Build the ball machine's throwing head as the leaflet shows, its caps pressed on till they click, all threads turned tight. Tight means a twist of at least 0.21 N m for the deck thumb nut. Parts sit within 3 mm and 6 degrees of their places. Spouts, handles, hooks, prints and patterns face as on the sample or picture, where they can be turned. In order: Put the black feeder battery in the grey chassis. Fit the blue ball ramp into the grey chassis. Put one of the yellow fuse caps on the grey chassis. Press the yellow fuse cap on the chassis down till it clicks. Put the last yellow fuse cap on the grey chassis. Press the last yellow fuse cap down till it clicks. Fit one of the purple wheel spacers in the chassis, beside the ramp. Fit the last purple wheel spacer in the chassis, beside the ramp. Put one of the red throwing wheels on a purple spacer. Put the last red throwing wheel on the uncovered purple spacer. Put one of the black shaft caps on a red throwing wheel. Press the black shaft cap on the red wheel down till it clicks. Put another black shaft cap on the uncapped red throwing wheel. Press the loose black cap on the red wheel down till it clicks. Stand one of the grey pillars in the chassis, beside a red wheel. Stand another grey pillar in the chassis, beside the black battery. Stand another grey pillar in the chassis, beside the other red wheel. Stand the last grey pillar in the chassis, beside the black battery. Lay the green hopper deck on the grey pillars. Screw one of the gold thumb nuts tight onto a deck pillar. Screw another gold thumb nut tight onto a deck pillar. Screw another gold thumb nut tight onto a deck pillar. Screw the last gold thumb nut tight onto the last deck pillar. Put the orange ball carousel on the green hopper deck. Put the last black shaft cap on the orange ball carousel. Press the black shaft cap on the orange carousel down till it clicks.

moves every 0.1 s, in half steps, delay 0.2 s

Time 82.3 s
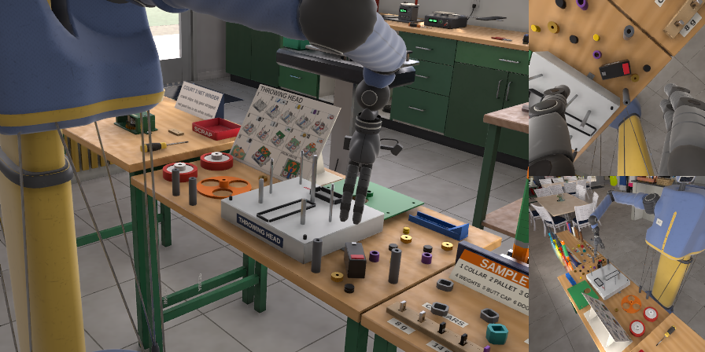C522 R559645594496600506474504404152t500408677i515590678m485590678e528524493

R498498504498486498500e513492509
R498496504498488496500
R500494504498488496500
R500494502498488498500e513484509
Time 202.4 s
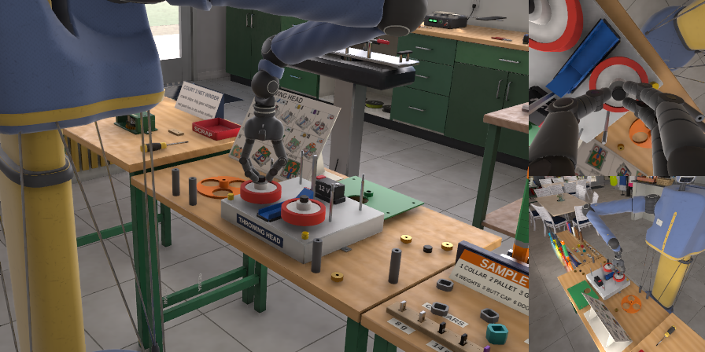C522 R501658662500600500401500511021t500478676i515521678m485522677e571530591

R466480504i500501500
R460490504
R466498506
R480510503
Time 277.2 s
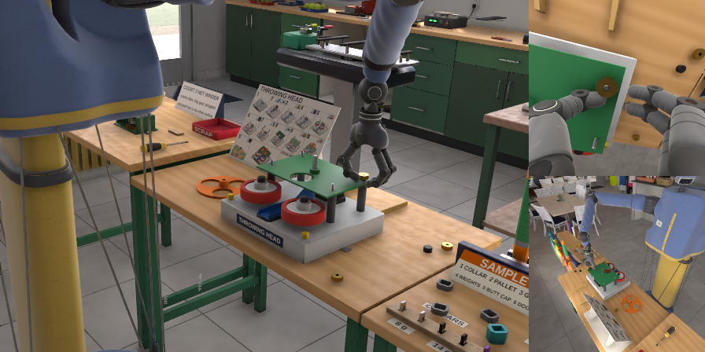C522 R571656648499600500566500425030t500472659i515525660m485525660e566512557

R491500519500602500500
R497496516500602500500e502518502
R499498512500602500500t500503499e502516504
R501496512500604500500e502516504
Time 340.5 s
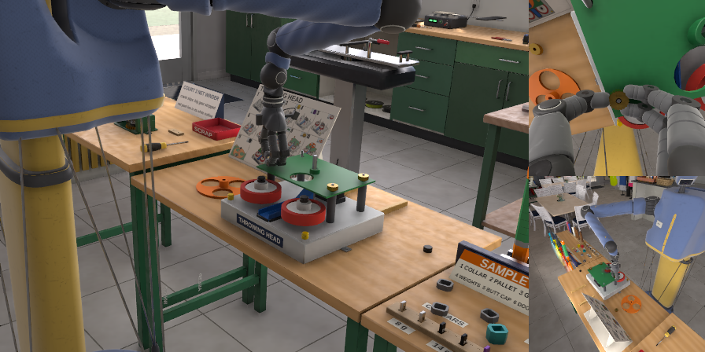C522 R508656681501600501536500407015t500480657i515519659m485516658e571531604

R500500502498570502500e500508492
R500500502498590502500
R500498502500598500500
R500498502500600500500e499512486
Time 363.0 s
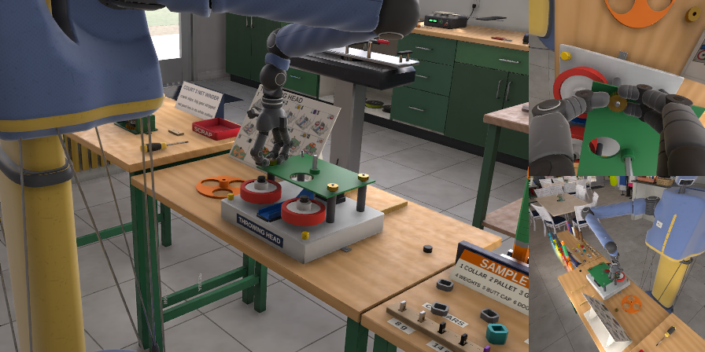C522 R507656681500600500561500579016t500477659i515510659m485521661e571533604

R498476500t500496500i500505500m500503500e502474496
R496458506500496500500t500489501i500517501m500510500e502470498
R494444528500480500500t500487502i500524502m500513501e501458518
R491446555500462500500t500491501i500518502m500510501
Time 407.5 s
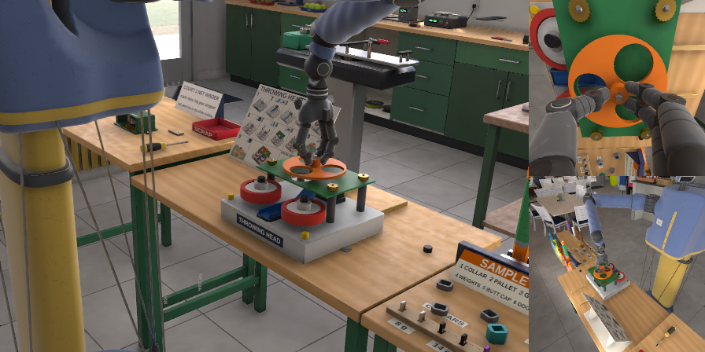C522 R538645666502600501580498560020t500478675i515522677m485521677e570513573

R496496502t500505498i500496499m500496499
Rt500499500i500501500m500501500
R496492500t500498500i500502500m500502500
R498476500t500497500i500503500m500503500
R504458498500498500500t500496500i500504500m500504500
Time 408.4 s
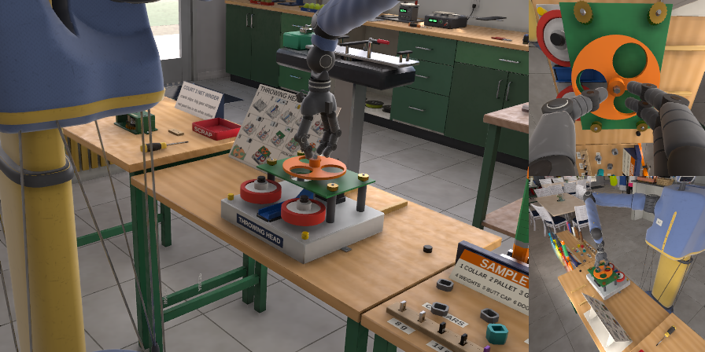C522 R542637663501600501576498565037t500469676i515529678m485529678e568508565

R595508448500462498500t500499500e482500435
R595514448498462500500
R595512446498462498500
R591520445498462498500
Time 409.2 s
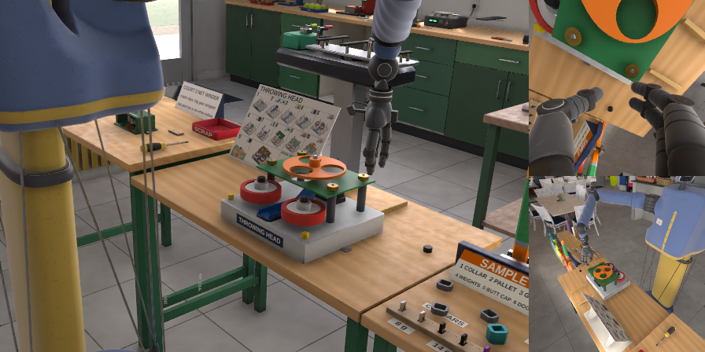C522 R585642640500600501528499596045t500466676i515533678m485533678e562508544

R587540449498464498500e497540486
R581552453500466498500
R570568460500472498500
R556584467498478498500
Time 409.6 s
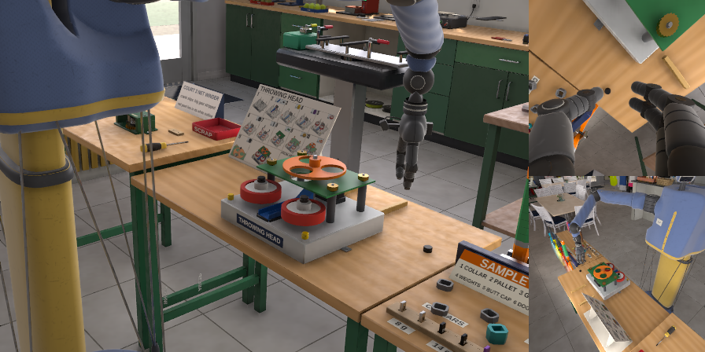C522 R604650629500600501502499600045t500466676i515533678m485533678e561513542

R539596478498484498500e512540539
R527600486500488498500
R514592493
R504578496500496498500
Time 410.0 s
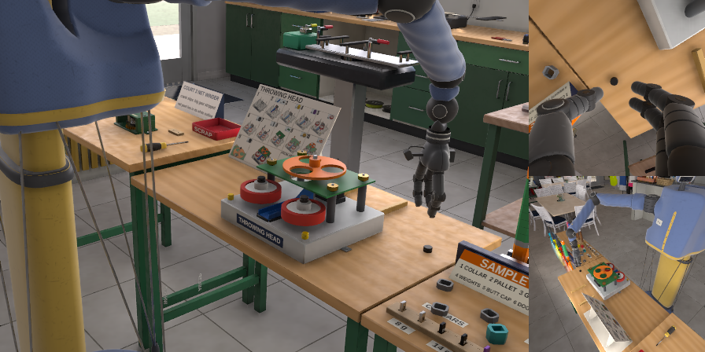C522 R614669624499600500489500599045t500466676i515533678m485533678e564521549

R498558498
R496536500
R496516502
hold
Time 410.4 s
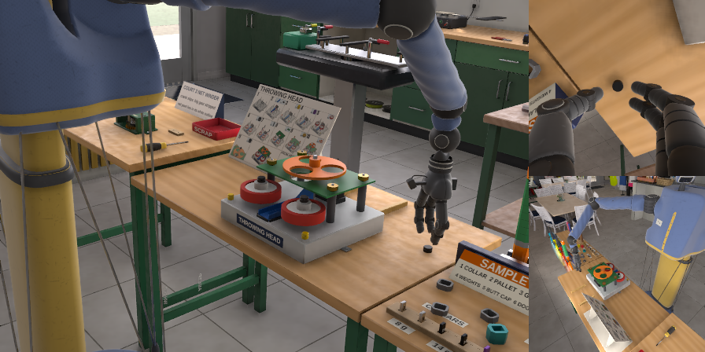C522 R615682623499600500487500599045t500466676i515533678m485533678e565528553

hold
hold
hold
hold
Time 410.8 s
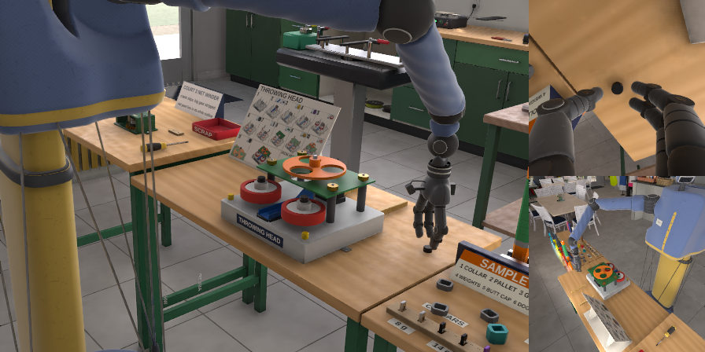C522 R615684623500600500487500599045t500466676i515533678m485533678e565528554

R498496500
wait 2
R498508498t500508500i500492500m500492500e503504514
R500520496t500511500i500488500m500489500
R500528496500500498500t500511500i500488500m500489500
R498526498t500507500m500493500
R496516498t500507498i500495498m500495498
R498504500t500502500i500497500m500498500
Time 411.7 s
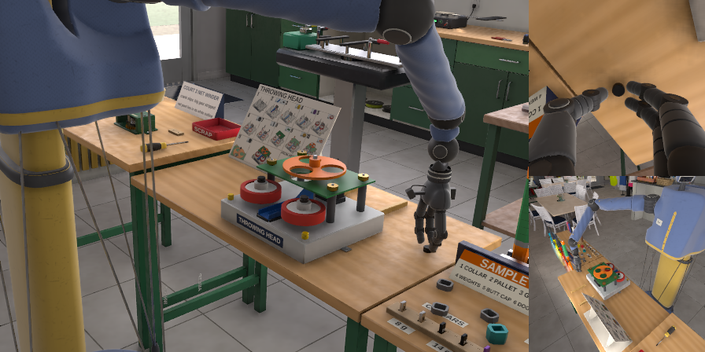C522 R616689622500600500488500599021t500477676i515521678m485522678e565531556

Rt500503499i500497499m500498499
R496498500t500513495i500489497m500490497
Rt500524489i500481493m500482493
Rt500521490i500482493
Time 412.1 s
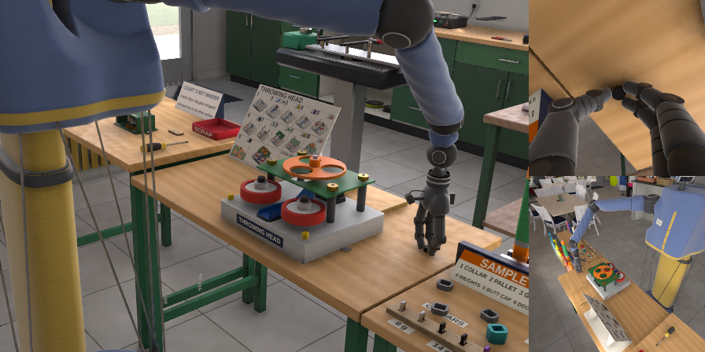C522 R616690623500600500488500599016t500481676i515519677m485519677e565531556

hold
Rt500514494i500486495m500490497
Rt500513495i500487495
Rt500515493i500485494m500489496
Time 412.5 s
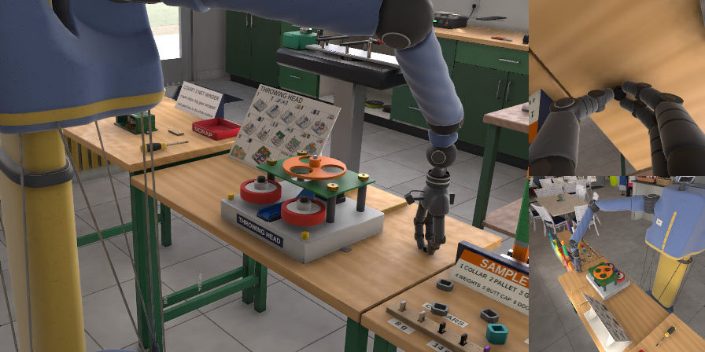C522 R616690623500600500488500599010t500484674i515517677m485516676e565531556

R498494500t500518491i500483493m500487494
R498476500t500513494i500487495m500491496
R496450502t500510496i500490496m500493497
R492420504
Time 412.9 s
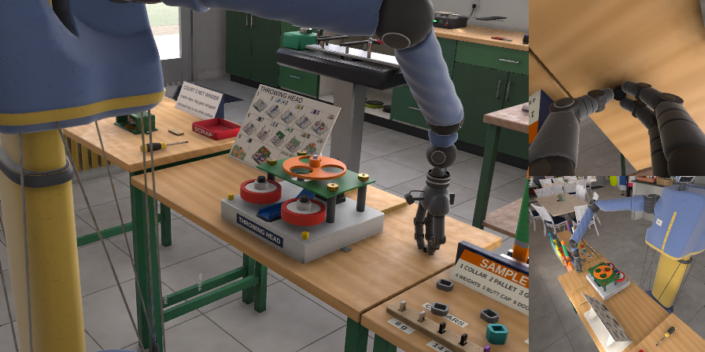C522 R616690622500600500488500599011t500484674i515517677m485516676e565531555

R486400507t500512495i500488496m500492497e497454476
R479390513t500514494i500486495m500490496e495448474
R467392520t500517493i500485494m500488496e495454476
R451400527t500517492i500484493m500487495e493462476
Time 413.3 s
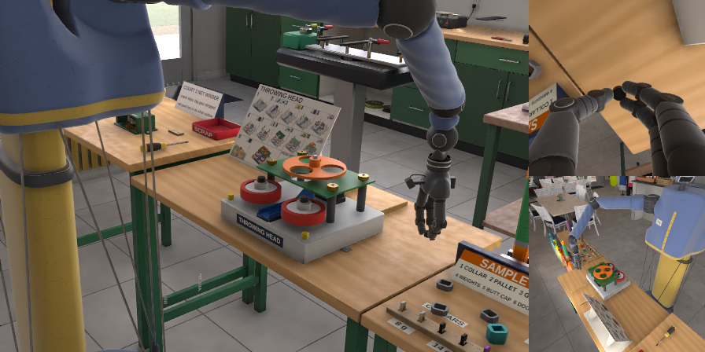C522 R614673623501600500487500599011t500483675i515517677m485516676e563521548

R440408536t500518492i500483493m500486495e493468486
R428420542m500487495
R419434549i500484494
R407452551e502486508
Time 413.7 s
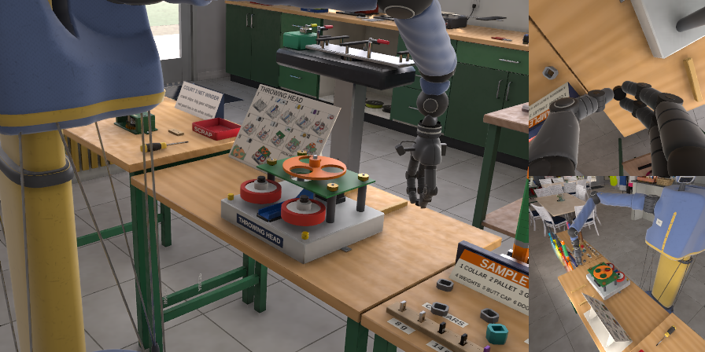C522 R604654629501600500488500599011t500483675i515517677m485516676e561513543

R403460554t500517493m500488496e507482520
R403466554
R403464558
R401470554t500516493i500485494
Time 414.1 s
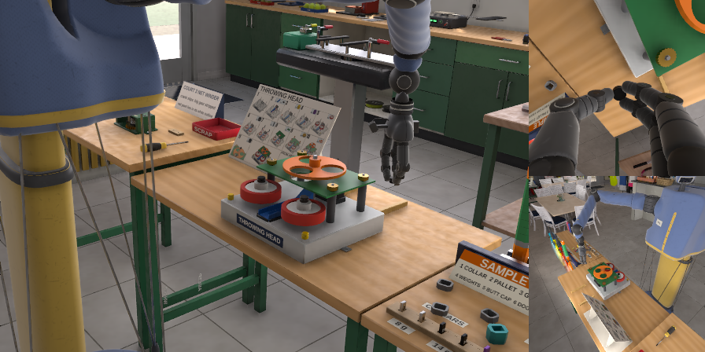C522 R586644639502600500487500599011t500483675i515517677m485516677e562509545

R403464556t500515494m500489496e512488539
R403466554t500512495i500487495m500491496e513488543
R401468554t500514494i500486495m500490496e513490547
R401472554e515490551
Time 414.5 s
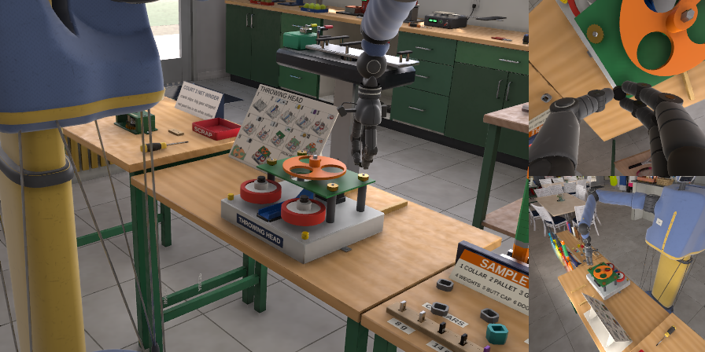C522 R564637652501600500487500599011t500483675i515517677m485516677e565507553

R405474554t500514494i500487495e516490561
R415488547e514500561
R428504538t500508497i500491497m500494498e511512551
R455514523m500495498e508514528
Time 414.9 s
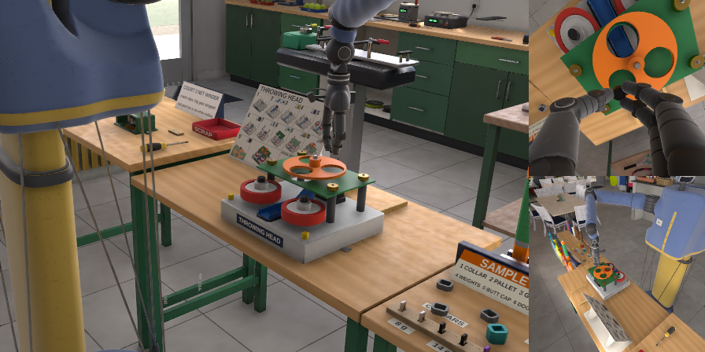C522 R545633662501600500487501599011t500483675i515517677m485516677e568505567

R478520509e504514508
R494514500m500494498
hold
hold
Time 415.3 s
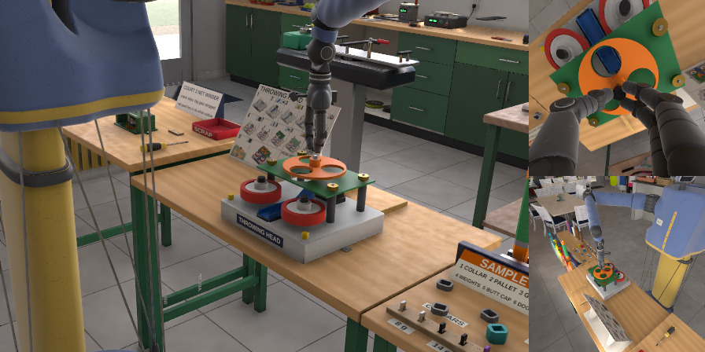C522 R539636666501600500488500599012t500483675i515517677m485516677e569507572

R498496502
hold
R498500500
R496502500
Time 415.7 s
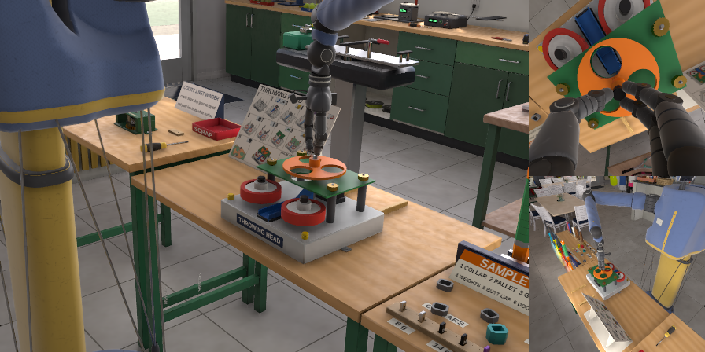C522 R539636666501600500487500599012t500483675i515517677m485516677e569507572

R496504500
R496506500
R498508500
R498508500
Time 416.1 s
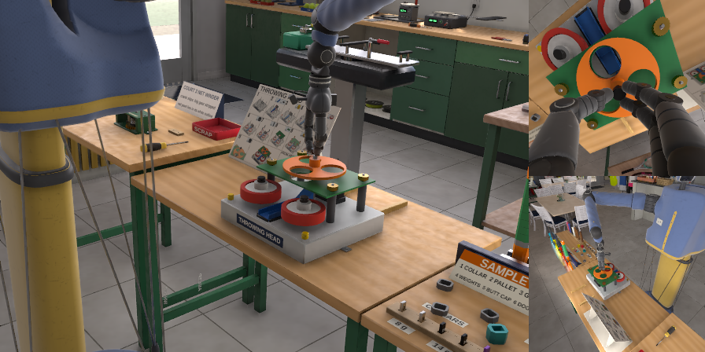C522 R539637666501600500487500599012t500483675i515517677m485516677e569508572

R498508500
R496506500
hold
hold
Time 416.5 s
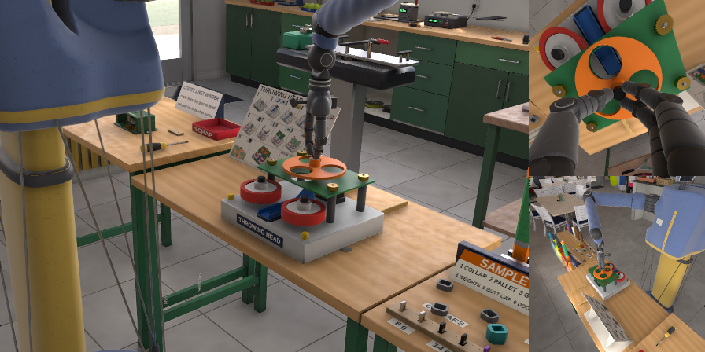C522 R539640665500600500487500599012t500483675i515517677m485516677e569510572

hold
Rt500504498i500495498m500497499
Rt500501500i500499500m500499500
Rt500499500i500502500m500502500
Rt500498500i500503500m500503500
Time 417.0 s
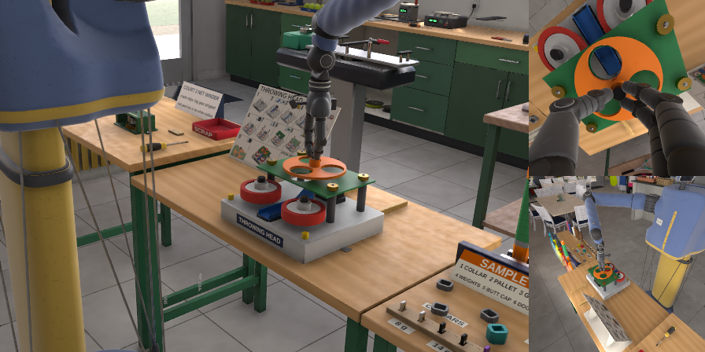C522 R539640665501600500487500599013t500482676i515518677m485516677e570510573

Rt500496500i500504500m500504500
Rt500494500i500506500m500506500
Rt500494500m500506500
Rt500496501m500505501
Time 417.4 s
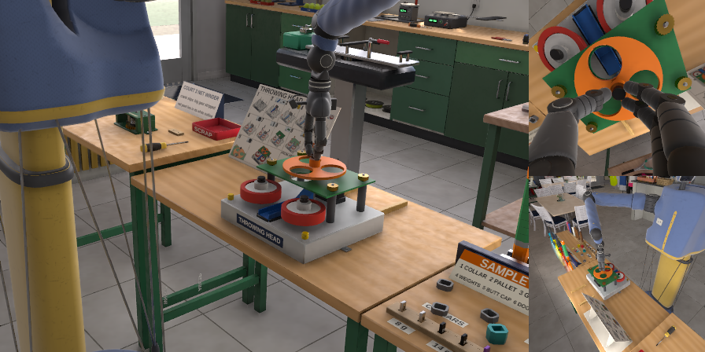C522 R539640665501600500487500599024t500476676i515523678m485522677e569510572

hold
hold
R498498502
hold
hold
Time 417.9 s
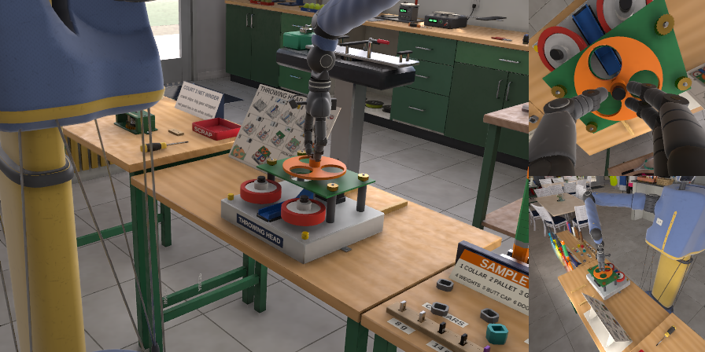C522 R539640666501600500487500599029t500473677i515525678m485525678e570510573

R496496502
R496490502t500499500
R496480502
R495474510
R493476524
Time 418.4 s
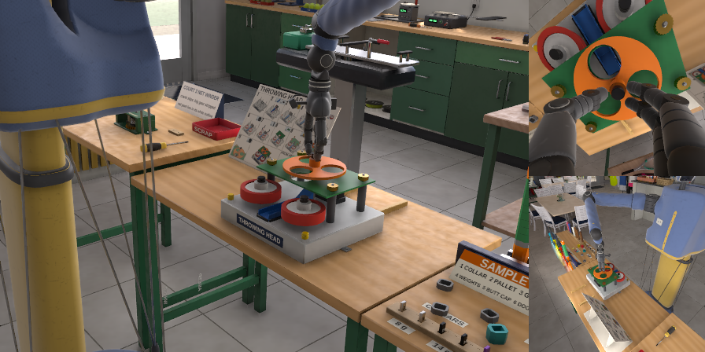C522 R539639666501600500487500599030t500473677i515525678m485525678e569509573

R492482535
R492492537
R496504526e503500522
R497514510
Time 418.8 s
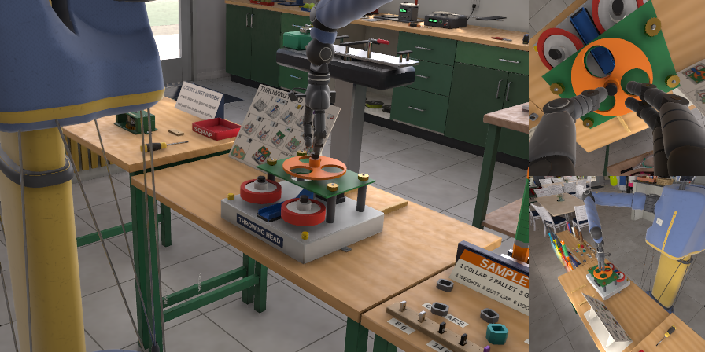C522 R538635671501600500487500599030t500473677i515525678m485525678e570508579

R496518500
R496524498
R496530500
R496536502
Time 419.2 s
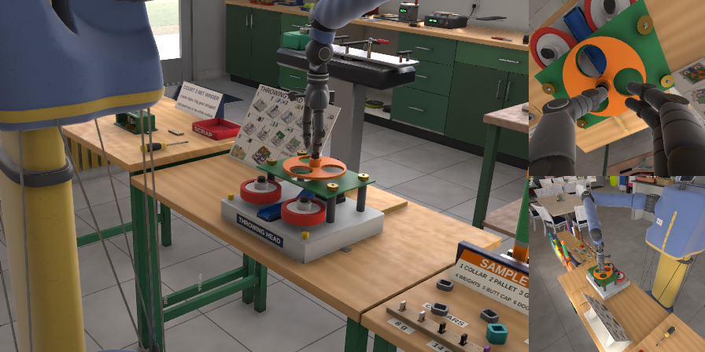C522 R538637673501600499487501599029t500473676i515525678m485525678e571508582

R496538502
Rt500498503
Rt500498504
hold
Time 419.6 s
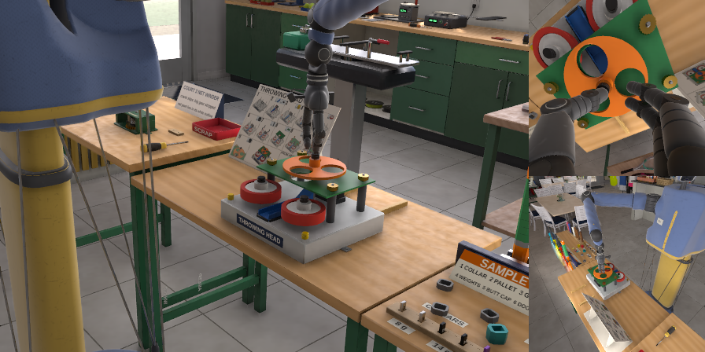C522 R538638673501600496488504599029t500474674i515525678m485525678e571508584

Rt500498505
R496526500t500485505i500511500m500511500
R498508500t500474504i500519500m500519500
R498500498510500501500t500470503
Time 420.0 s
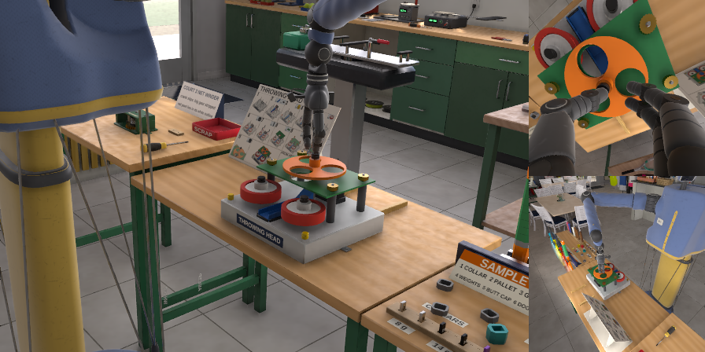C522 R538637673501600495488505599029t500474675i515525678m485526678e571508585

R498500494t500470502i500510500
R494492492
R492468496t500503499e497482478
R492444498t500511499e497466476
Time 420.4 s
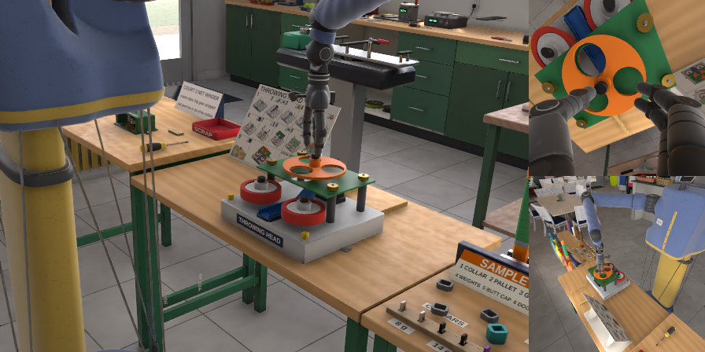C522 R539638673500600498488502599077t500444678i515543678m485543678e571508581

R490422499t500511499e495458474
R486420493t500506499e493460474
R481428485e492464472
R479446483e493470478
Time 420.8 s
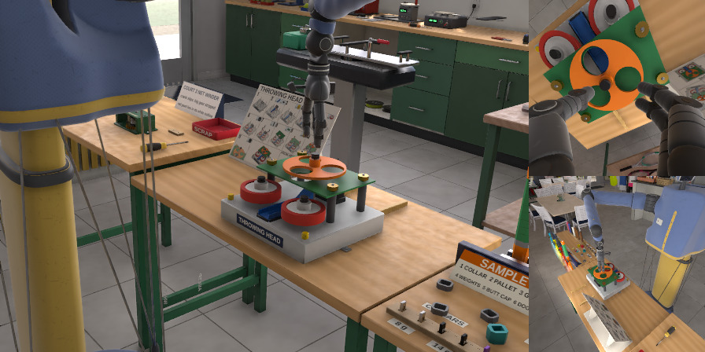C522 R537623672501600500488500599068t500453677i515544678m485544678e569500577

R481462485e493470486
R485480491e496480492
R492490498e498490494
hold
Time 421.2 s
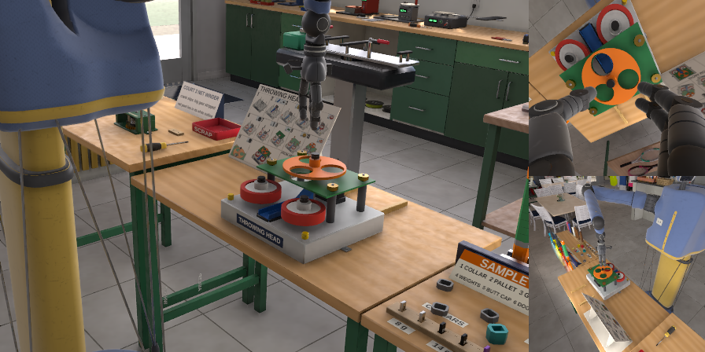C522 R534615669501600500488500599067t500454676i515544678m485544678e568493574

hold
hold
hold
hold
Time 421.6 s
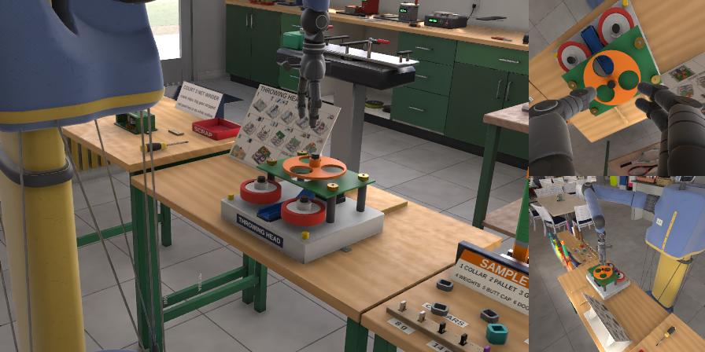C522 R534615669500600500488500599067t500454676i515544678m485544678e568493574

R496498500
hold
R496498500
hold
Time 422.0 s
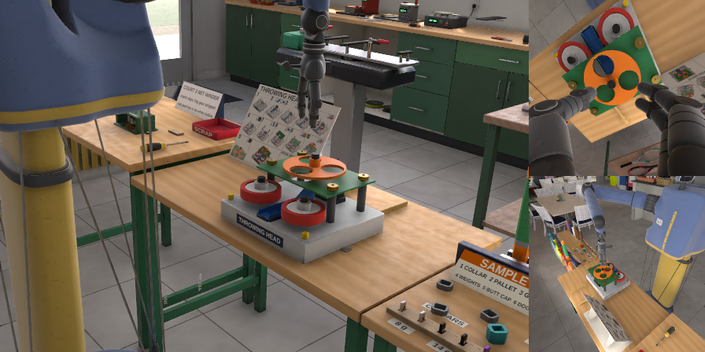C522 R534615669500600500488500599067t500454676i515544678m485544678e568493574

hold
R496498500
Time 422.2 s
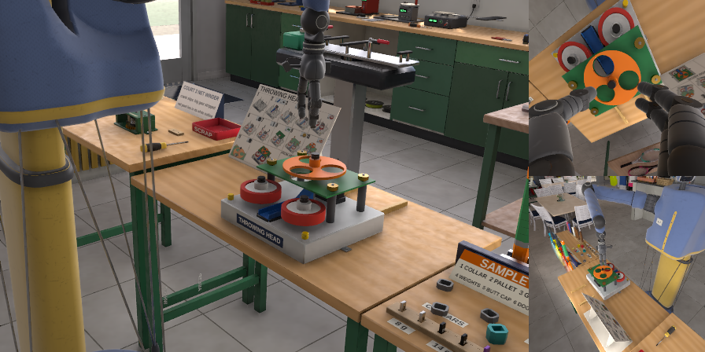C522 R534615669500600500488500599067t500454676i515544678m485544678e568493574

done
